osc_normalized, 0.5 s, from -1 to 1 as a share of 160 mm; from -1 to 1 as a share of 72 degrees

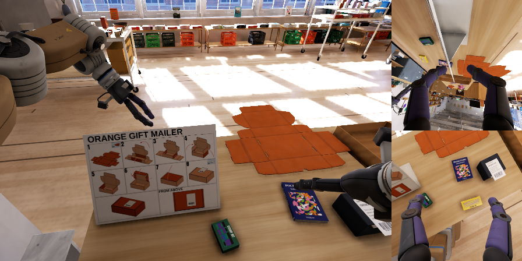R 394 -153 312, 50 0 -87, 0 -100 0, 126, tips 0 -74 146, 0 74 147. L 525 353 289, 16 -59 -79, 86 47 -18, 40, tips 0 28 146, 0 -28 147. Base. Head 21 37. Camera 99 32 632, 74 28 -61, 36 -93 0

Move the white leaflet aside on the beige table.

[0.001, 0.002, 0.000, 0.000, 0.000, 0.000, -1.00, 0.000, 0.000, 0.000, 0.000, 0.000, 0.000, -0.124, -0.064, -0.230, 0.002, -0.006, 0.000, 0.36, 0.000, 0.000, 0.000, 0.000, 0.000, 0.000, 0.000, 0.000, 0.000, 0.000, 0.000]
